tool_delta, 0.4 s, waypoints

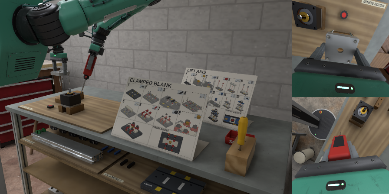R -296 184 1230, -35 94 -4, -9 1 100, 42. L -549 257 1487, -1 100 1, -84 -1 54, 86. Base. Camera 490, 0 28 96, 100 0 0

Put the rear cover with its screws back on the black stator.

R510502481505474478487 L533415487501500500484 B500500500
